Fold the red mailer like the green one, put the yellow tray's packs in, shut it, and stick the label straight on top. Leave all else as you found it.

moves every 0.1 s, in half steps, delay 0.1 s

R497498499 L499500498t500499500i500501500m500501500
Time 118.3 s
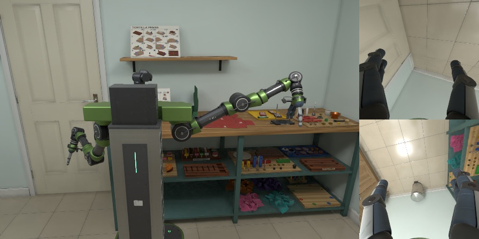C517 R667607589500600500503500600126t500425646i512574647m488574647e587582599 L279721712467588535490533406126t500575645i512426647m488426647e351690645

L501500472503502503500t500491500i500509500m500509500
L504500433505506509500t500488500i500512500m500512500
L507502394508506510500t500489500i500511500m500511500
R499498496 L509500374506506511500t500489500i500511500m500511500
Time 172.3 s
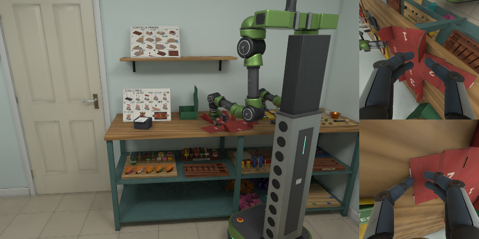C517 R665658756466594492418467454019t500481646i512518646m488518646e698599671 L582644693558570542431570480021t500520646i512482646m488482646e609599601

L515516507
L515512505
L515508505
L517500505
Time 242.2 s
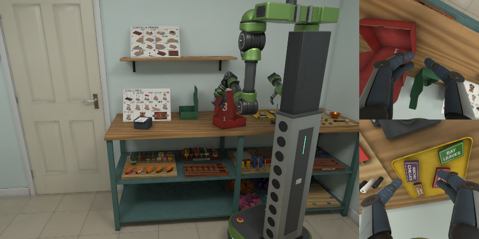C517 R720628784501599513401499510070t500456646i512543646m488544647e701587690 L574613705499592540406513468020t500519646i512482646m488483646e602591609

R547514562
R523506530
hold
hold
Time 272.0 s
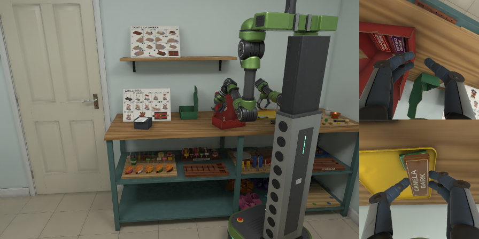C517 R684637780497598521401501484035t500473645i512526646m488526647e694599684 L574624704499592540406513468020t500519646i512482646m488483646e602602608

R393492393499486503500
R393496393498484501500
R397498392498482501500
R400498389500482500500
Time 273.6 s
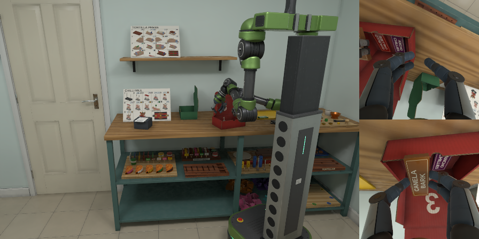C517 R616635727479581554407501463035t500473645i512526646m488526647e693602664 L574624704499592540406513468020t500519646i512482646m488483646e602602609

hold
hold
hold
hold
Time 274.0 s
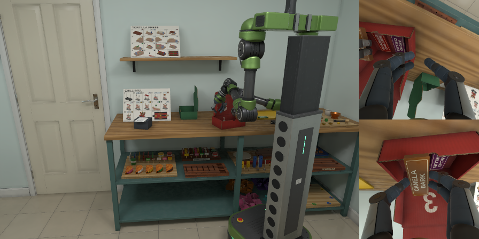C517 R615635726477581554408500462035t500473645i512526646m488526647e693602663 L574624704499592540406513468020t500519646i512482646m488483646e602602608

hold
R504500499
hold
hold
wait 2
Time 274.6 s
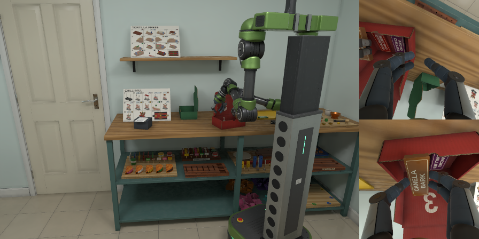C517 R616635726477581554408500462035t500473645i512526646m488526647e693602663 L574624704499592540406513468020t500519646i512482646m488483646e602602608

R474502509483500495500
R444506522470498492500
R419508535457496492500
R411512537455492492500
R411520537453494493500t500507498i500495499
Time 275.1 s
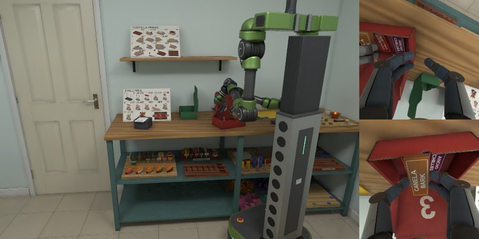C517 R609637729480587544408498462035t500473645i512526646m488526647e684601667 L574624704499592540406513468020t500519646i512482646m488483646e602602609

R418534533454496491500t500508498i500494499m500493498
R442560522465500491500t500509498m500492498
R467582514476502491500
R489584504
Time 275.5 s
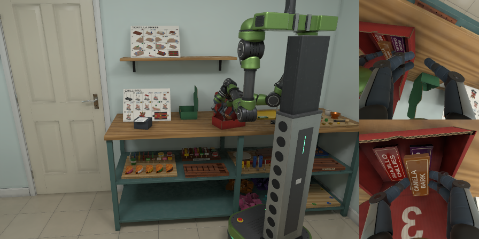C517 R596642734484596522408493460035t500473645i512526647m488526647e667594677 L574624704499592540406513468020t500519646i512482646m488483646e602602608

R498568501t500506499i500495499m500494499
R502540499t500502500i500498500m500498500
R502518499t500499500i500501500m500501500
Rt500498500i500502500m500502500
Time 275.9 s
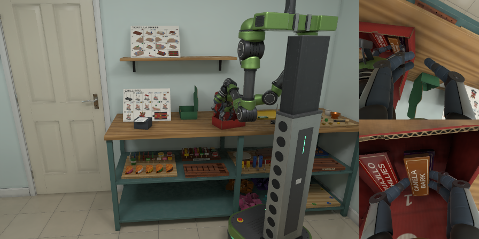C517 R594654734486598516408493462036t500473645i512526647m488526647e663592680 L574624704499592540406513468020t500519646i512482646m488483646e602602608

Rt500497500i500504500m500503500
Rt500497500m500503500
Rt500498500m500503500
hold
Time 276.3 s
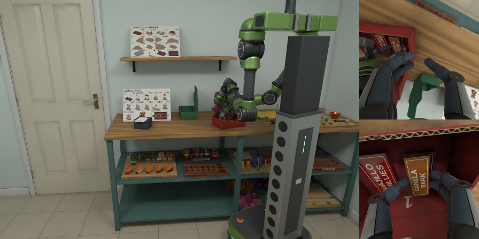C517 R594654735486598516408493462043t500470646i512530647m488529647e663592680 L574624704499592540406513468020t500519646i512482646m488483646e602602608

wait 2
R504464494501500502500
R509432490503498503500t500499500
R532408482510492509500
R564410476515488514500
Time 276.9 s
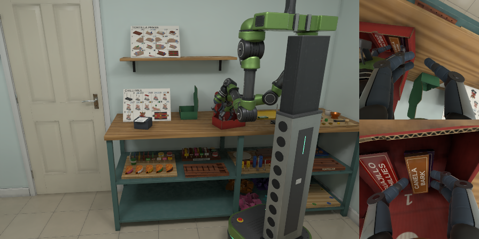C517 R595651734485597517408493461044t500469645i512530647m488531647e664593679 L574624704499592540406513468020t500519646i512482646m488483646e602602608

R600432484516490509500
R627454500514496504500
R643474516511502496500
R648484524508508493500
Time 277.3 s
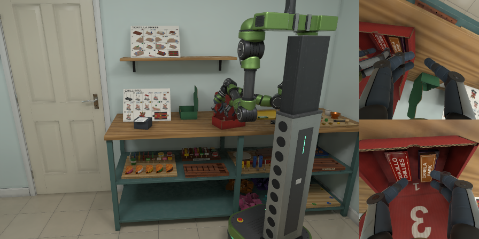C517 R606639732479595523411491456045t500468645i512530647m488531647e678599673 L574624704499592540406513468020t500519646i512482646m488483646e602602608

R648488524507512489500
R649488526505512490500
R648490529503510490500
R646492536502508493500t500496500i500504500m500504500
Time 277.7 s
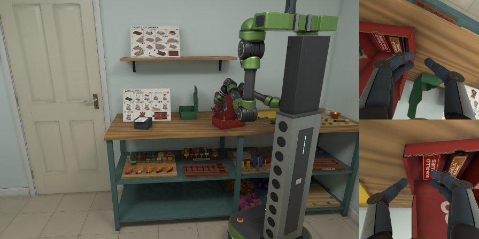C517 R629637736484595528408496460045t500468645i512530647m488531647e692602667 L574624705499592540406513468020t500519646i512482646m488483646e602602608

R639498553495508491500t500488500i500512500m500512500
R629504572486508490500t500480500i500520500m500520500
R620508589482510490500t500482500i500519500m500519500
R612510601480510490500m500512499
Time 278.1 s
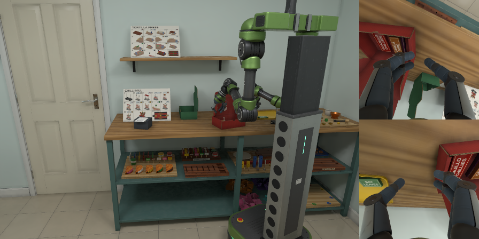C517 R651636744489596526407499464065t500458646i512540647m488541647e699602663 L574624704499592540406513468020t500519646i512482646m488483646e602602608

R608512604485510493500
R608512604490510495500t500498500
R608512604492512496500
R609512606495512498500
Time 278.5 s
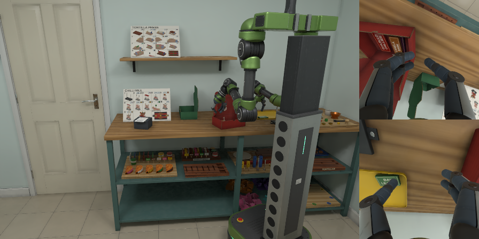C517 R668638760494598517405499469088t500447646i512552647m488552647e695602671 L574624705499592540406513468020t500519646i512482646m488483646e602602608

R607514607494512496500
R603516602492510496500
R574512574
R544506542
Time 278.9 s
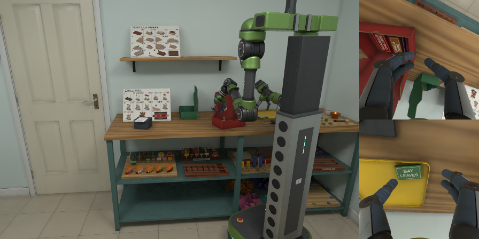C517 R685641776496599513403500475089t500446646i512553647m488553647e694600683 L574624704499592540406513468020t500519646i512482646m488483646e602602608

hold
hold
hold
hold
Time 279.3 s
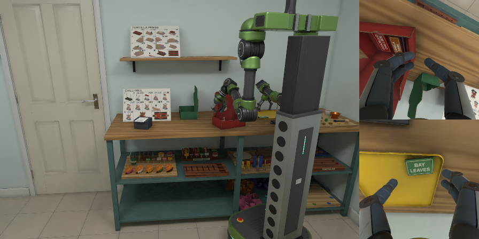C517 R690642781497599511403500476089t500446646i512553647m488553647e695598687 L574624705499592540406513468020t500519646i512482646m488483646e602602608

hold
hold
hold
R497498499
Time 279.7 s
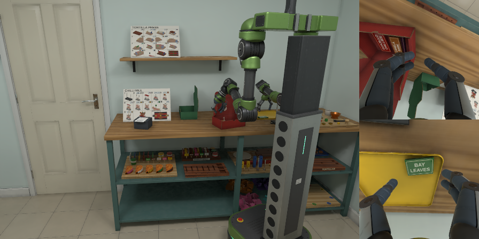C517 R690642781497599512403500476089t500446646i512553647m488553647e695598687 L574624705499592540406513468020t500519646i512482646m488483646e602602608

hold
hold
hold
hold
R499528498t500498500i500502500m500502500
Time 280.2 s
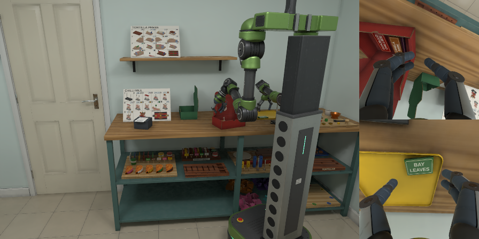C517 R690642782497599512403500476089t500446646i512553647m488553647e694598688 L574624704499592540406513468020t500519646i512482646m488483646e602602608

R497556499
R497582499
R497586499
R499574498
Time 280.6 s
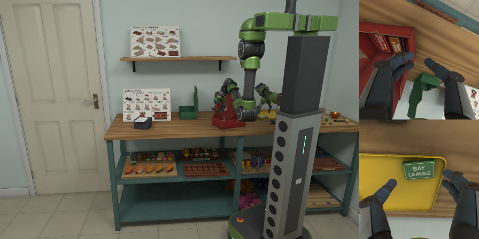C517 R690650782497599512403500476092t500445646i512554647m488554647e694598687 L574624704499592540406513468020t500519646i512482646m488483646e602602608

R499554498t500503500i500497500m500496500
R499532498t500504500i500496500m500495500
Rt500504500m500495500
Rt500504500i500496500m500495500
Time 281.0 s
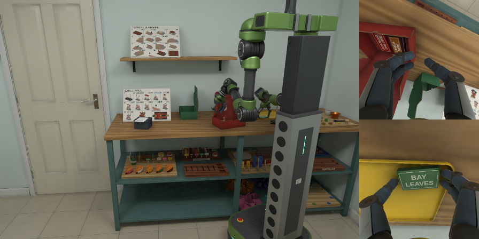C517 R689659782497599512403500476086t500447646i512552647m488551647e694598687 L574624705499592540406513468020t500519646i512482646m488483646e602602608

Rt500504500i500496500m500495500
R501500497t500504500i500496500m500495500
R501500497t500504500i500495500m500495500
Rt500499500i500495500m500499500
Rt500499500i500495500
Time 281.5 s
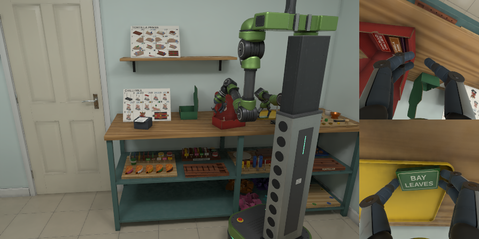C517 R689659782497599512403500476079t500452646i512549647m488546647e694598687 L574624704499592540406513468020t500519646i512482646m488483646e602602608

Ri500495500
Ri500495500
Ri500495500
Ri500495500
Rt500503500i500498500m500497500
Rt500507500i500496500m500495500
Rt500510500i500493500m500493500
R501494497
R499466496t500509500i500491500m500492500
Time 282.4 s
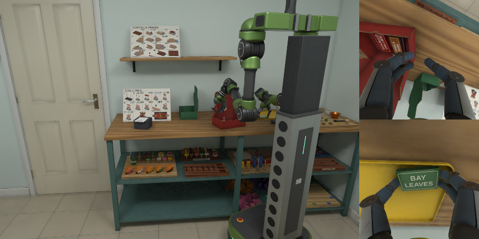C517 R689659782497599512403500476075t500452646i512545646m488545647e694598687 L574624704499592540406513468020t500519646i512482646m488483646e602602608

R495432491m500491500
R476406474500498500500
R456400454500496500500t500509500m500492500
R433406430500494500500
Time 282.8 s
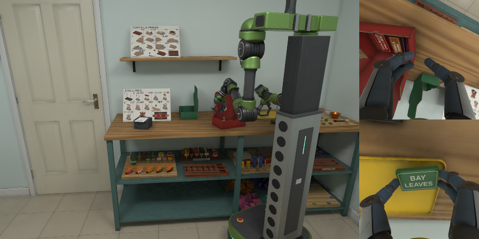C517 R688649780497599512403500476074t500452646i512544646m488544647e694599686 L574624705499592540406513468020t500519646i512482646m488483646e602602608

R417418415500492500500
R404438402500490500500
R397458394500490500500
R394476391503490501500
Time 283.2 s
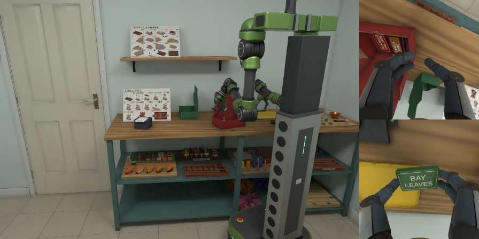C517 R675637767497599512404500472074t500452646i512544646m488544647e694600679 L574624704499592540406513468020t500519646i512482646m488483646e602602608

R393488387508490504500
R393496387513490506500
R391500388520490508500
R385502396525492510500
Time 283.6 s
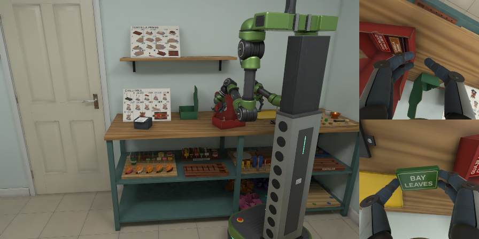C517 R659635751495598517406501467074t500452646i512544646m488544647e695602670 L574624704499592540406513468020t500519646i512482646m488483646e602602608

R378502405530494513500
R370502418533496516500
R362502427536496517500
R358502433536496517500
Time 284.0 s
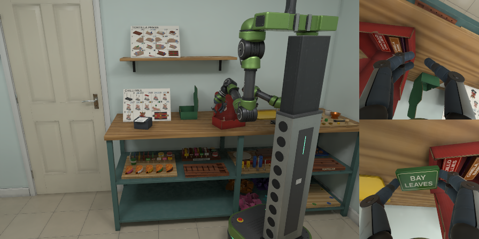C517 R640635737489594532407501464074t500452646i512544646m488544647e698602663 L574624704499592540406513468020t500519646i512482646m488483646e602602608

R364502439533496516500
R399500455525496512500
hold
hold
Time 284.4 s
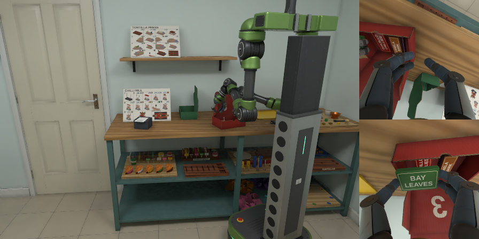C517 R620635728481586547407501462074t500452646i512544646m488544647e694602664 L574624704499592540406513468020t500519646i512482646m488483646e602602609

R494498496
hold
hold
R493504509488498496500
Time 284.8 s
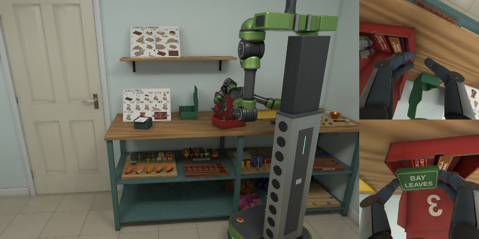C517 R618635728480585548408500462074t500452646i512544646m488544647e693602664 L574624704499592540406513468020t500519646i512482646m488483646e602602608

R486508520477494489500
R479510531469492485500
R476512534469488483500
R476522534468490481500
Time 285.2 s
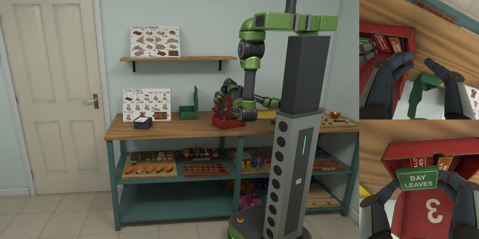C517 R616637731483591538409500459074t500452646i512544646m488544647e688601667 L574624704499592540406513468020t500519646i512482646m488483646e602602608

R477538531468492481500
R485566522470502481500
R490588514474512481500
R496586506481516483500
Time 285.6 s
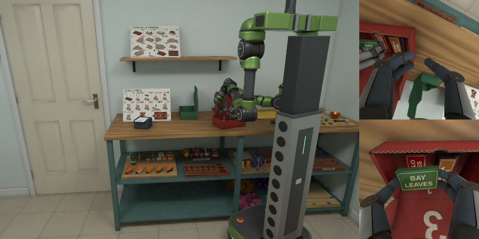C517 R613644735492597522410503456074t500452646i512544646m488544647e678599673 L574624704499592540406513468020t500519646i512482646m488483646e602602608

R501568502487514488500t500507500i500494500m500494500
R502540499t500502500i500498500m500498500
R503520497497504497500t500499500i500501500m500501500
R501506497t500498500i500502500m500502500
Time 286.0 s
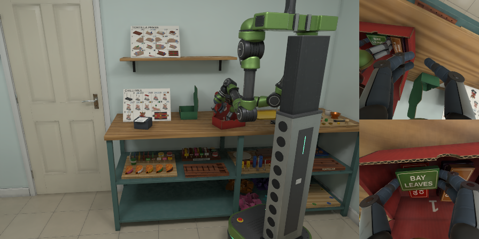C517 R613654735500599515407506463076t500451646i512544647m488544647e671596678 L574624704499592540406513468020t500519646i512482646m488483646e602602608

Rt500497500i500504500m500504500
hold
Rt500498500
Ri500504500
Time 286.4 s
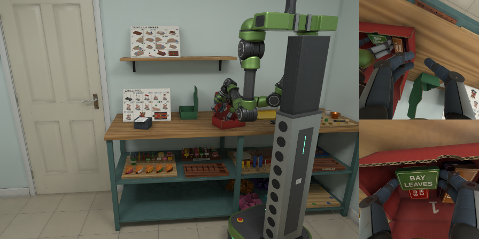C517 R613655735501599515407506463081t500448646i512546646m488548647e671596678 L574624704499592540406513468020t500519646i512482646m488483646e602602608

Rt500501500
Ri500505500
hold
hold
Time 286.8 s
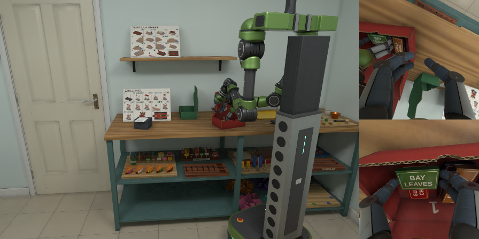C517 R613655735500599515407506463082t500449646i512547646m488548647e671596678 L574624704499592540406513468020t500519646i512482646m488483646e602602608

Ri500504500
R501494497501500502500 L503496501501502502500t500504500i500495500m500495500
R501466497507492508500 L512484511501512508500t500507500i500493500m500492500
R506432498513484514500i500501500 L525468523500524517500
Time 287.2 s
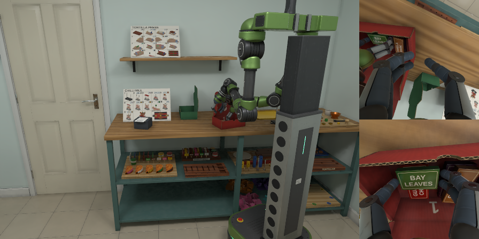C517 R612655735500599515407506463083t500449646i512550647m488548647e671596678 L574624705499592540406513469024t500521646i512480646m488481646e602602608

R528408501517480517500m500502500 L535456534500534525500i500496500
R556404504518484515500 L539450539500538530500
R594424507514494510500 L542448541500540530500
R620450511508504506500 L540448541500540530500
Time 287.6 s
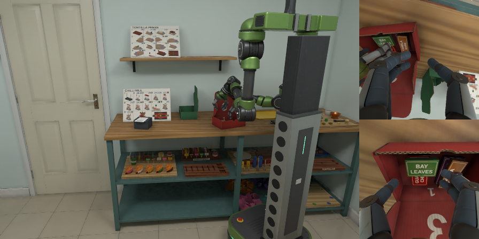C517 R616642736490597522411501455084t500449646i512551646m488549647e679599673 L578618710494591540401500485034t500526646i512475647m488475646e602602611

R639470515503512501500 L540450543502542529500
R642478518496514501500t500495500i500504500m500505500 L540450541502542529500
R631478524490512508500t500488500i500511500m500512500 L540450541502542529500
R612474531483508517500 L537448540502540529500
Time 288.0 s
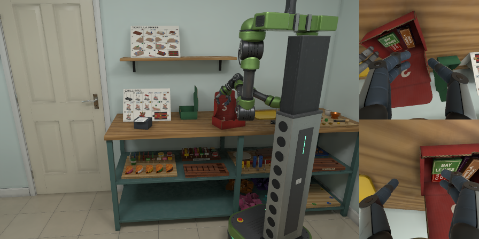C517 R637636739489597524409500459088t500447646i512552647m488552647e692602667 L584610717489590542401485507034t500526646i512475647m488475646e602602615

R578470536475504526500 L537450540502540529500
R548470540471498531500 L537448540502540529500
R523468543468496537500 L538450542500542530500
R513468544468492537500 L537450540500540530500
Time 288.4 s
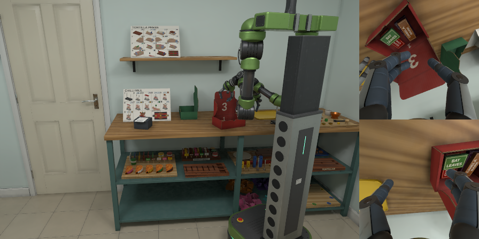C517 R649632744476597511409482462107t500437646i512561647m488561647e697602666 L590602723484588545409470528034t500526646i512475647m488475646e603602619

R511468543471492538500 L537450540502542529500
R511470543473490539500 L537450540502540529500
R504474547476492540500 L537450540502542529500
R494480555476494540500 L537450540502540529500
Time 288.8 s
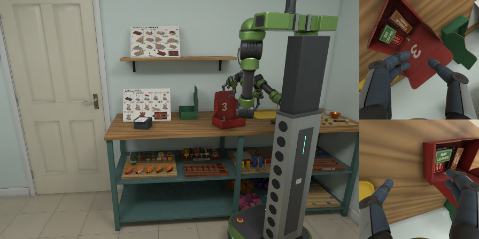C517 R650628751457590494417458463107t500437646i512561647m488561647e694601674 L596595730481585549423456547034t500526646i512475647m488475646e604602623

R484490558478498533500 L532460537502534525500
R478498559477500525500 L525470534501528521500
R473504556478500521500 L518478532502524518500
R470508553476502517500 L515482531502522516500
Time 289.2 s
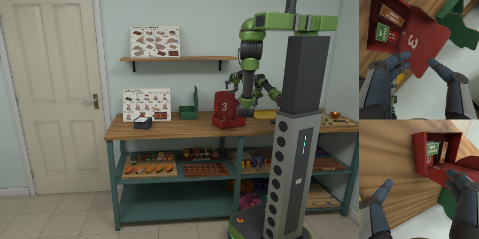C517 R647626759442580482427440468107t500437646i512561647m488561647e693599684 L601589736479582552440447559034t500526646i512475647m488475646e606601627

R468510554476502517500 L512484534502520516500
R468510554476502515500 L511488538503520516500
R467512556476502515500 L511492543503520516500
R462514556475502513500 L511496549503520516500
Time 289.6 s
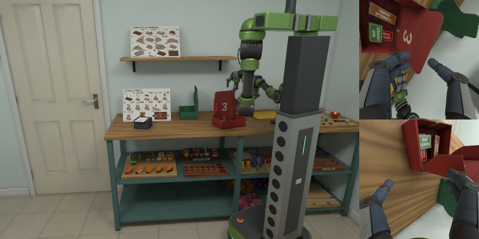C517 R642628768435571473432430478107t500437646i512561647m488561647e690595697 L603586742477580556452441565034t500526646i512475647m488475646e607600630

R437520550474502516500 L512498570503524520500
R409526538476504517500 L509502586504528524500
R386532508483502512500 L506502572503522520500
R375532476490502508500 L503500544
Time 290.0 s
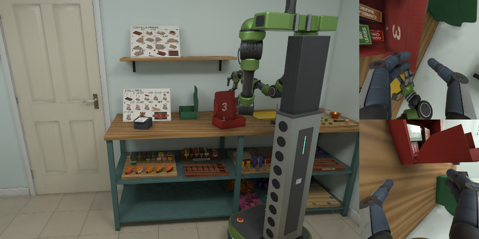C517 R632631776429561464439422489107t500437646i512561647m488561647e686587710 L604586754476577559467436569034t500526646i512475647m488475646e607599635

R370532450 L501498515502506506500
R375528440
R409520451
R447512470
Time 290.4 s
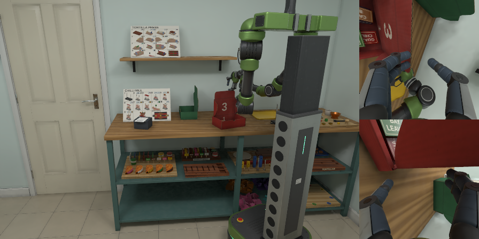C517 R612636770428558462440420491107t500437646i512561647m488561647e679585711 L604586757476575561472434570034t500526646i512475647m488475646e607599637

R479506488
hold
hold
hold
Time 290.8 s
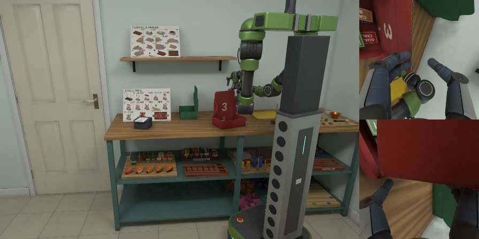C517 R608638767428558462440420491107t500437646i512561647m488561647e676585709 L604586758476575561472434570034t500526646i512475647m488475646e607599637

hold
hold
R501496496
L499498496
